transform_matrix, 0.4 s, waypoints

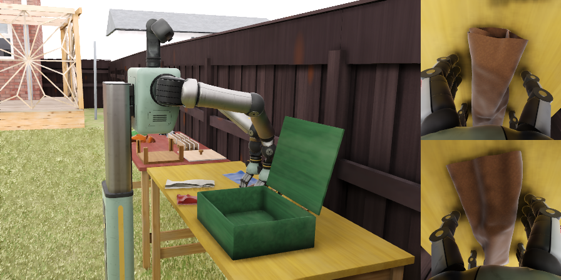R 595 -81 19, 0 -1 -100, -100 1 0, 118, tips 0 -69 145, 23 67 147, 0 67 146, -23 67 147. L 590 57 19, 0 1 -100, 100 0 0, 114, tips 0 67 145, 23 -65 147, 0 -65 147, -23 -65 147. Base. Camera -297 -1720 634, 33 93 -18, 94 -34 1
right matrix: -0.014 -1.000 0.002 0.595 -1.000 0.014 -0.008 -0.081 0.008 -0.002 -1.000 0.019; gripper: 0.118; thumb: 0.000 -0.069 0.145; index: 0.023 0.067 0.147; middle: 0.000 0.067 0.146; ring: -0.023 0.067 0.147
left matrix: -0.002 1.000 -0.002 0.590 1.000 0.002 0.008 0.057 0.008 -0.002 -1.000 0.019; gripper: 0.114; thumb: 0.000 0.067 0.145; index: 0.023 -0.065 0.147; middle: 0.000 -0.065 0.147; ring: -0.023 -0.065 0.147
base: 0.000 0.000 0.000

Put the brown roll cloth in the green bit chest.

right matrix: -0.014 -1.000 0.002 0.595 -1.000 0.014 -0.008 -0.081 0.007 -0.002 -1.000 0.015; thumb: 0.000 -0.068 0.145
left matrix: -0.002 1.000 -0.003 0.591 1.000 0.002 0.008 0.057 0.008 -0.003 -1.000 0.016; thumb: 0.000 0.068 0.146; middle: 0.000 -0.064 0.146; ring: -0.023 -0.064 0.146
